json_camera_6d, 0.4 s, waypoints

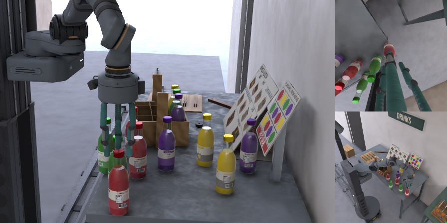R -130 98 1215, -3 95 32, 9 32 -94, 50. Base. Camera 660, 3 -95 -31
{"arm": {"position": [-0.130, 0.098, 1.215], "rotation": [0.995, 0.003, 0.097, 0.091, 0.321, -0.943], "gripper": 0.050}, "base": [0.000, 0.000, 0.000]}

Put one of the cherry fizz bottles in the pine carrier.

{"arm": {"position": [-0.129, 0.118, 1.223], "rotation": [0.996, 0.007, 0.086, 0.080, 0.318, -0.945], "gripper": 0.050}, "base": [0.000, 0.000, 0.000]}
